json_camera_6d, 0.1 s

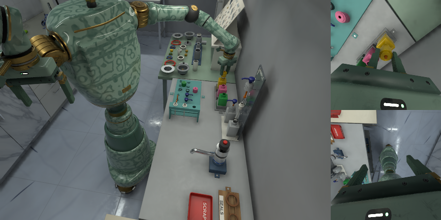R -328 -29 531, 2 69 72, -100 7 -4, 110. L 392 -249 1250, 1 69 72, 92 -29 25, 33. Base. Camera 880, -1 -69 -72
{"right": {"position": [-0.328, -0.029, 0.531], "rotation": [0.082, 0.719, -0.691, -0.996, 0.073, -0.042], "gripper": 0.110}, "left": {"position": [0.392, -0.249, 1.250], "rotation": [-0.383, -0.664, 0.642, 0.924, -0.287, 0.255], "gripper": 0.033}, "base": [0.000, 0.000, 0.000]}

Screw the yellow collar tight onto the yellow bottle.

{"right": {"position": [-0.328, -0.029, 0.531], "rotation": [0.082, 0.719, -0.690, -0.996, 0.073, -0.042], "gripper": 0.110}, "left": {"position": [0.392, -0.246, 1.253], "rotation": [-0.384, -0.663, 0.643, 0.923, -0.287, 0.255], "gripper": 0.024}, "base": [0.000, 0.000, 0.000]}
